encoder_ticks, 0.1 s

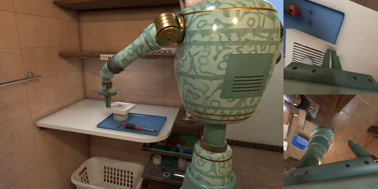R joints 54 49 -89 139 89 -110 113, 238 -169 202, 0 0 -100, 21 -98 0, 110. L joints 47 43 -48 47 88 -88 -4, 490 482 106, 1 0 -100, 45 90 0, 7. Torso joints 501. Base. Camera -780 511 514, 95 -19 -26, -20 -98 0
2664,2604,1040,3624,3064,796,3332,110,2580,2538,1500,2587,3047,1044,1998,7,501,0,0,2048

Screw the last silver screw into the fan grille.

2664,2605,1040,3624,3064,796,3332,110,2576,2538,1504,2590,3045,1045,1653,5,501,0,0,2048
